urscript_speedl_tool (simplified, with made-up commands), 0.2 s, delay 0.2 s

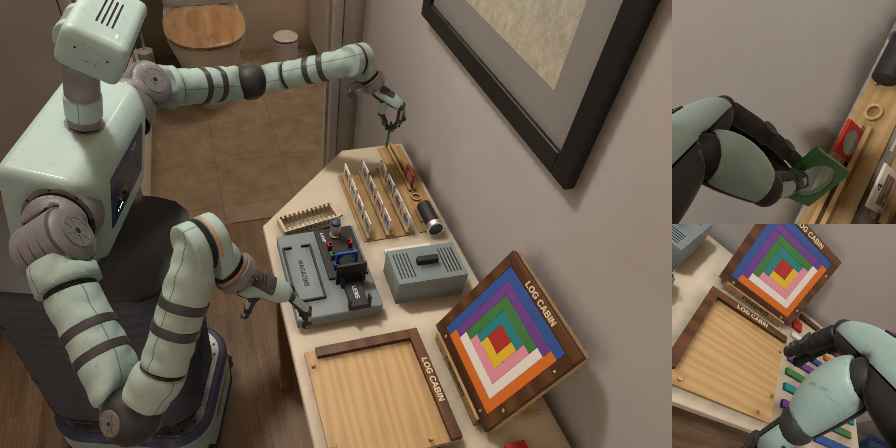R -65 754 538, 0 100 0, 100 0 -5, 81, tips 13 -10 103, 18 89 104, 3 90 105. L 184 853 1229, 5 100 -3, -98 6 18, 2, tips 13 -32 104, 17 -45 105, 3 -47 104. Base. Camera 1013, 3 71 71, 100 -5 0

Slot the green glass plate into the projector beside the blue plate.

right: speedl(in_tool([0.000, 0.000, 0.000, 0.00, 0.00, 0.00]), a=5)
right: rq_move(0)
right: set_thumb([0.000, 0.000, 0.000])
right: set_index([0.000, 0.000, 0.000])
right: set_middle([0.000, 0.000, 0.000])
left: speedl(in_tool([0.233, -0.003, 0.006, -0.06, 0.10, 0.63]), a=5)
left: rq_move(255)
left: set_thumb([0.000, 0.000, 0.000])
left: set_index([0.000, 0.000, 0.000])
left: set_middle([0.000, 0.000, 0.000])
set_base([0.000, 0.000, 0.00])
